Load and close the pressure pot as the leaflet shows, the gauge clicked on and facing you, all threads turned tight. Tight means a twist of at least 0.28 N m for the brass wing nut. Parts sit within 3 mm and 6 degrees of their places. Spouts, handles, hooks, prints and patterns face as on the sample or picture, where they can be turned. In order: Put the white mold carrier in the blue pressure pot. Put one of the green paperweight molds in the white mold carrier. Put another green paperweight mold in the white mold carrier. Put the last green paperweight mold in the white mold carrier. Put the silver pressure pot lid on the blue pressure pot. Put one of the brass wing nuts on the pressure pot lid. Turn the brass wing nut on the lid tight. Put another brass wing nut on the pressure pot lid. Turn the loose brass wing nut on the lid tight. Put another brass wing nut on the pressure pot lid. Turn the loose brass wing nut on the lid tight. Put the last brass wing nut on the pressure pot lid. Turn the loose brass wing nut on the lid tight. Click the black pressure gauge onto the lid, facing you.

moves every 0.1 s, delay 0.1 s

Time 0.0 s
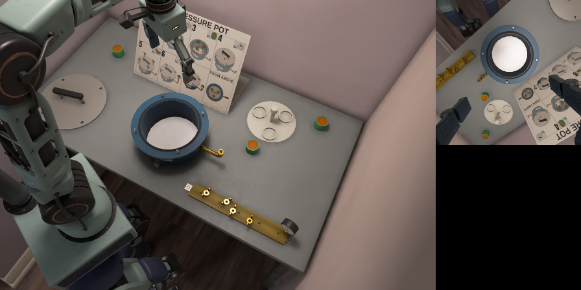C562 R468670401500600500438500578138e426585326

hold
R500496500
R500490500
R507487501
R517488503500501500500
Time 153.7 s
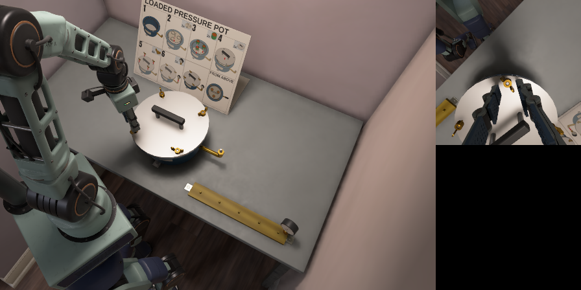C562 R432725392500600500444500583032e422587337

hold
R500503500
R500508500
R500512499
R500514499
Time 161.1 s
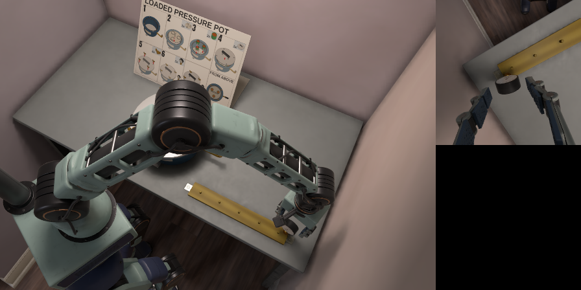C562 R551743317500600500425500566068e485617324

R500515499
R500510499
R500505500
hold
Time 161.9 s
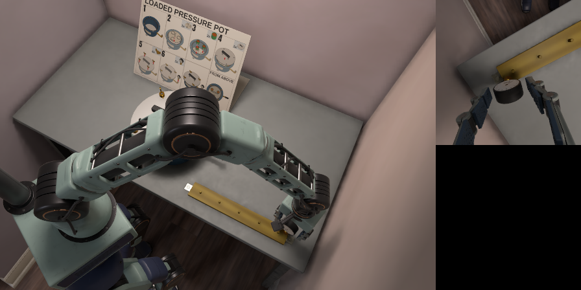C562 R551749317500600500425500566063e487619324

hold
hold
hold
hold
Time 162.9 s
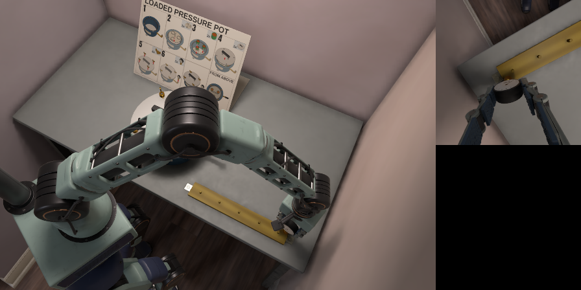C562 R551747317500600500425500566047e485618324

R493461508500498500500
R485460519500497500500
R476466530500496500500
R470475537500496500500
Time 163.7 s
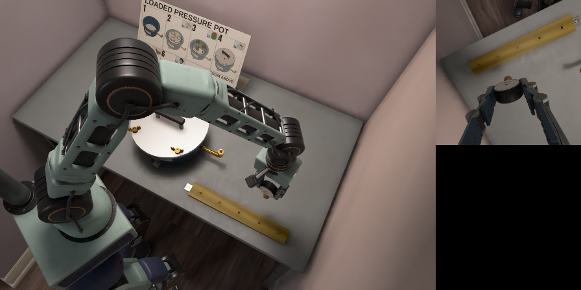C562 R530724342501600500419501558047e462598332

R466485541500496501500
R466485541500496501500
R466485541500496501500
R467485540500496501500
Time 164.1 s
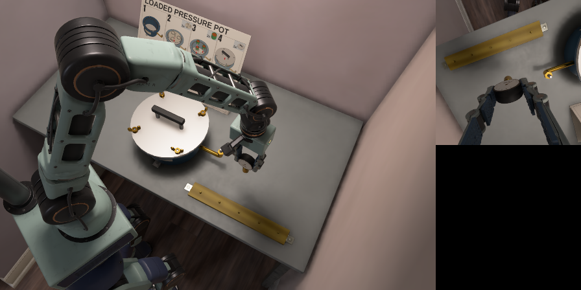C562 R515717359501600499415501553047e450593335

R467485540500496501500
R469491537500496500500
R474499532501496500500
R484507520
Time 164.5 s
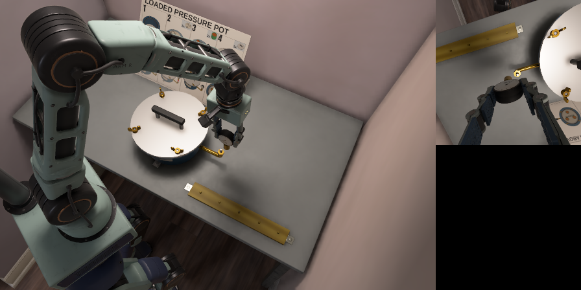C562 R502713375501600499412501548047e443591337

R494512507
R499509501
hold
R500500500500499500500
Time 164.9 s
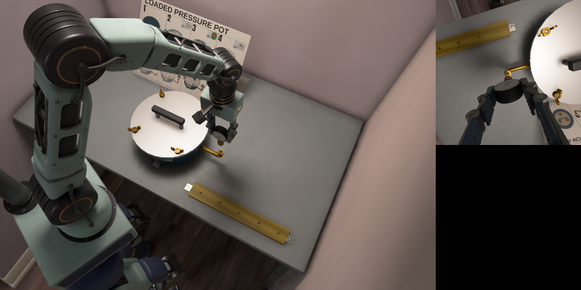C562 R500717377500600500412500548047e444591338

hold
R501500500
hold
hold
R500505500
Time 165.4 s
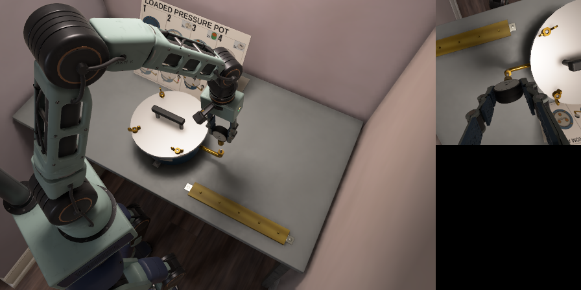C562 R501717377500600500412500547047e444592338

R500511500
R500517499
R500520499
R500517500
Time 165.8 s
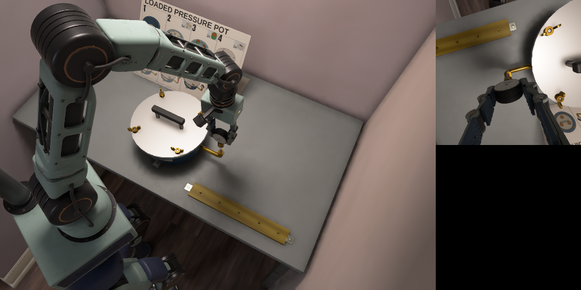C562 R501722377500600500412500547047e447594341

R500513500
R500510499
R500508500
R500504500
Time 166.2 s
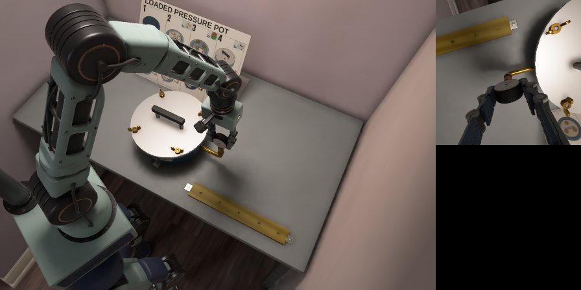C562 R501728377500600500412500547047e450595343

R500501500
hold
hold
R500502500
R500504500
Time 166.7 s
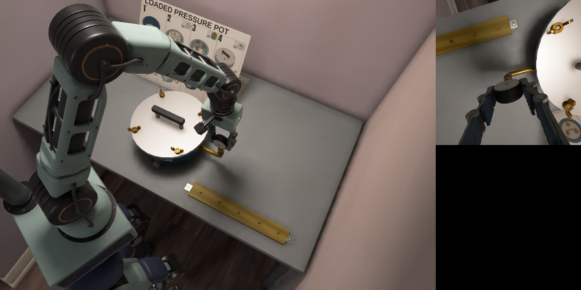C562 R501729377500600500412500547047e450595343

R500506500
R500507500
R500508500
R500511500
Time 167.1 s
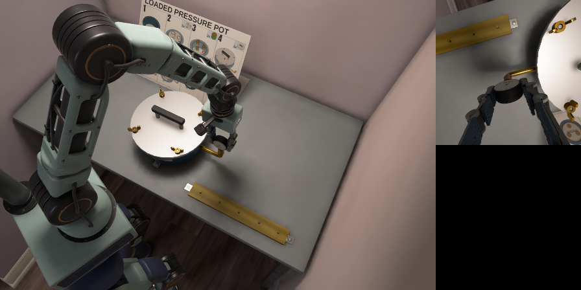C562 R501730377500600500412500547048e451596344

R500514500
R499515499
hold
hold
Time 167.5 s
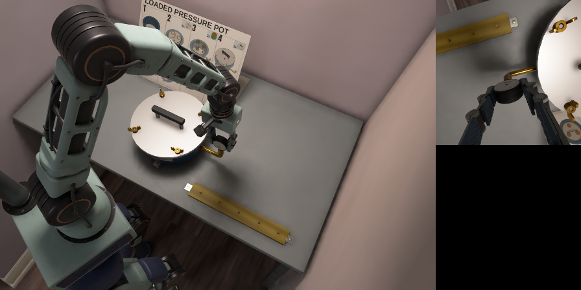C562 R501731377501600501412501547048e451596344

hold
R500510500
R500506500
R500502500
R500499500
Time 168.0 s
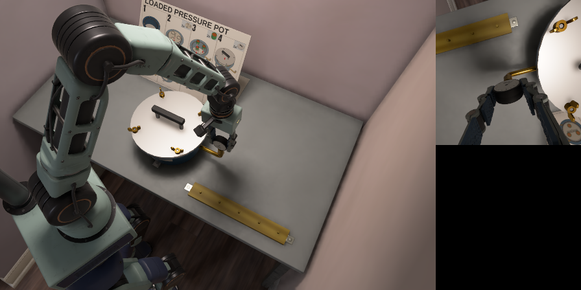C562 R501731377501600501412501547047e451596343

R500498500
hold
hold
R500498500500500500518
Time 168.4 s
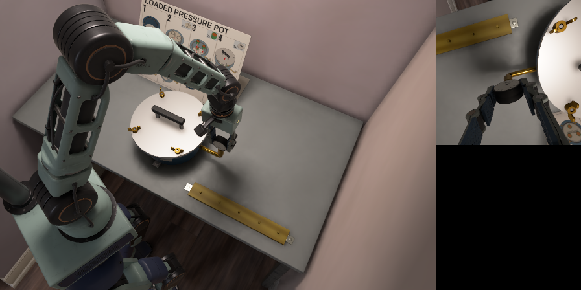C562 R501731377501600500412500547047e451596343

hold
hold
hold
hold
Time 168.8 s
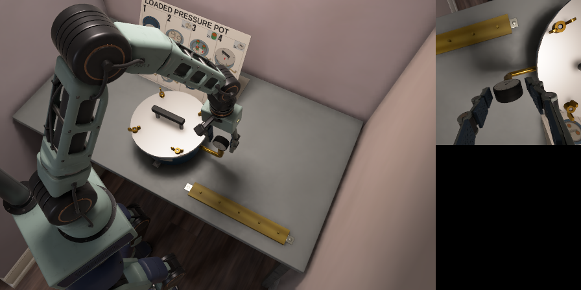C562 R501730377501600500412501547066e451596343

hold
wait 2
R500493500
R500483500
R499469500
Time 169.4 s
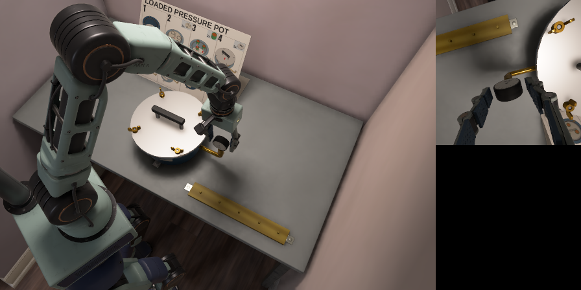C562 R501727377501600500412500547066e449595342

R498458499
R493453495
R488456491
R488467491
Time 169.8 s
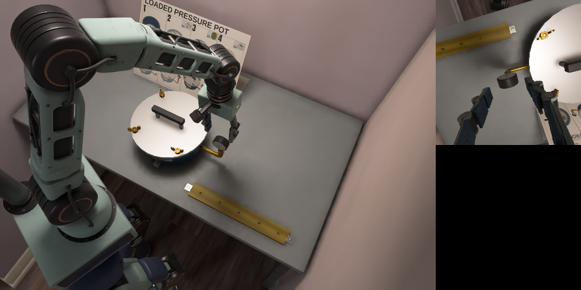C562 R498708375501600501412501547066e438588333

R492482493
R496493497
R499498499
hold
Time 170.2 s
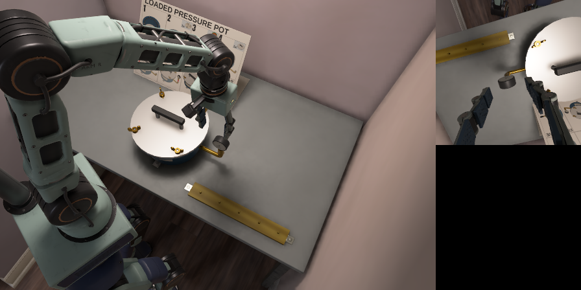C562 R496703373501600500412501547066e434587330

hold
hold
hold
hold
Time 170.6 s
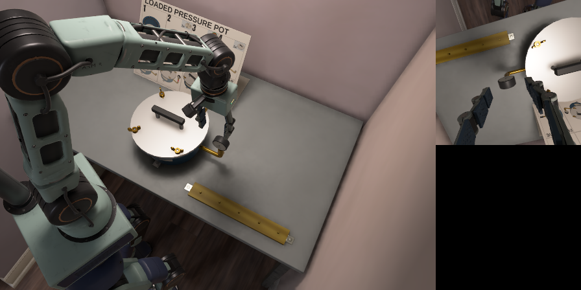C562 R496703373501600500412500547066e434587330

hold
hold
hold
hold
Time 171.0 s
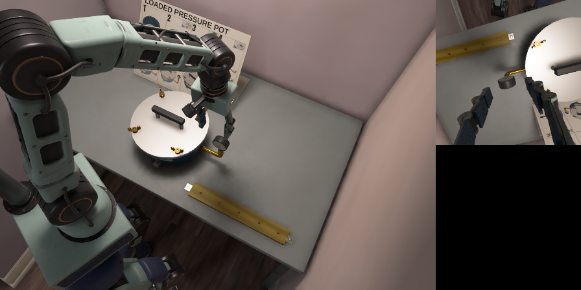C562 R496703373501600500412500547066e434587330

done
